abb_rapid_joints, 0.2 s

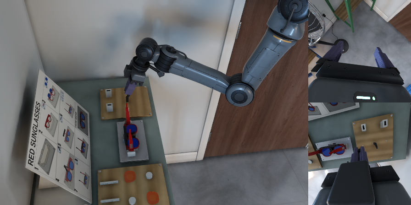R joints 11 6 71 98 -3 -89 -25, 272 -700 964, 24 -24 -94, -70 -71 1, 7. L joints 82 33 -105 93 -48 14 -134, 476 47 1015, -10 -51 -85, -97 25 -3, 94. Torso joints 565. Base. Camera 951 -109 1811, -58 -40 -71, -60 80 4
T_ROB_R: MoveAbsJ [11.4,6.1,71.4,97.9,-3.5,-89.5,-24.7], vmax, fine, tool0;
T_ROB_R: g_MoveTo 6.8;
T_ROB_L: MoveAbsJ [82.1,33.1,-104.7,92.8,-47.7,13.6,-134.4], vmax, fine, tool0;
T_ROB_L: g_MoveTo 94.0;
Set_torso [564.8];
Set_base [0.0,0.0,0.0];

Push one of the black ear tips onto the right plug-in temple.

T_ROB_R: MoveAbsJ [11.8,7.5,68.1,102.8,-2.5,-96.1,-22.5], vmax, fine, tool0;
T_ROB_R: g_MoveTo 0.0;
